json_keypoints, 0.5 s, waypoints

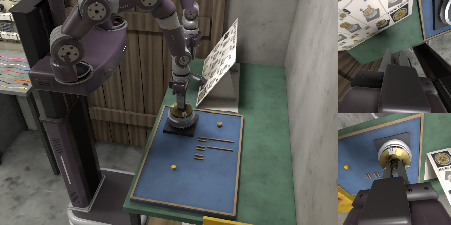R 397 -1 988, 0 0 -100, 2 100 0, 18. L 387 248 1053, -1 0 -100, -57 -82 1, 22. Base. Camera 601 -1057 1849, -18 74 -65, 98 22 -2
{"right": {"points": [397.1, -1.3, 1108.1, 397.0, -20.2, 988.1, 397.9, 18.3, 988.2]}, "left": {"points": [388.4, 248.5, 1173.1, 375.4, 231.2, 1053.2, 399.3, 265.5, 1053.0]}, "base": [0.0, 0.0, 0.000]}

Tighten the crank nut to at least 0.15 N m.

{"right": {"points": [397.2, -2.2, 1107.3, 385.2, -10.8, 987.2, 409.5, 7.6, 987.3]}, "left": {"points": [388.5, 248.3, 1173.1, 375.5, 231.0, 1053.3, 399.4, 265.4, 1053.0]}}
